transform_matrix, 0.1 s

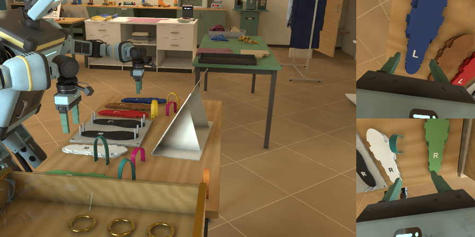R 398 -346 164, 1 1 -100, 0 -100 -1, 76. L 460 440 70, 0 0 -100, 9 -100 0, 76. Base. Camera 902 -1458 636, -11 93 -35, 99 12 2
right matrix: 1.000 0.001 0.008 0.398 0.001 -1.000 0.008 -0.346 0.008 -0.008 -1.000 0.164; gripper: 0.076
left matrix: 0.996 0.091 0.000 0.460 0.091 -0.996 0.001 0.440 0.000 -0.001 -1.000 0.070; gripper: 0.076
base: 0.000 0.000 0.000

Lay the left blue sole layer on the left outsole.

left matrix: 0.996 0.089 0.003 0.460 0.089 -0.996 0.002 0.439 0.003 -0.002 -1.000 0.049
